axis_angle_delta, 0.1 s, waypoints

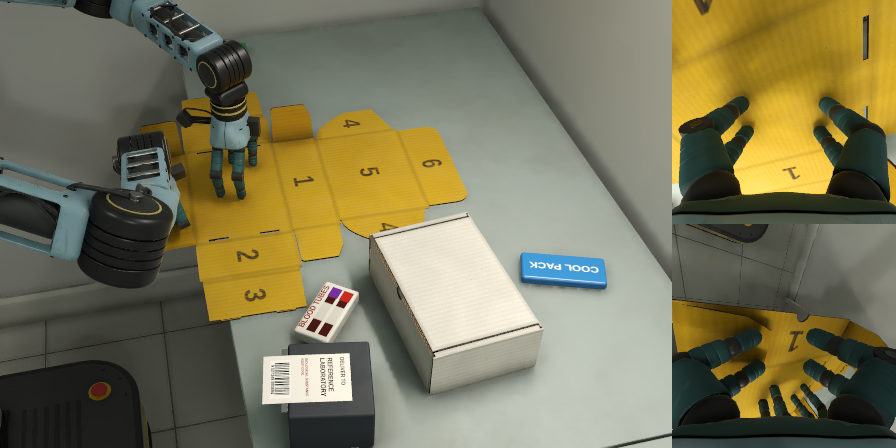R 338 44 21, 2 50 -87, -28 83 48, 39, tips 19 -27 112, 19 28 112, -19 28 112, -19 -28 112. L 476 99 17, 0 0 -100, 37 93 0, 72, tips 19 44 131, 19 -44 131, -19 -44 131, -19 43 131. Base. Camera 386 -1104 1003, 16 72 -68, 97 -22 -1

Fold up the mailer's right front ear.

right position: 0.5 -1.5 4.5; rotation: 0.97 -0.22 0.13 0.2; gripper: 3.9; thumb: 0.0 -0.1 0.0; index: 0.0 0.0 0.0; middle: 0.0 0.1 0.0; ring: 0.0 -0.1 0.0
left position: -0.1 0.0 -1.0; rotation: -0.66 0.63 0.40 0.9; gripper: 7.3; thumb: 0.0 0.0 0.0; index: 0.0 0.0 0.0; middle: 0.0 -0.1 0.1; ring: 0.0 -0.1 0.1
base: 0.0 0.0 0.0
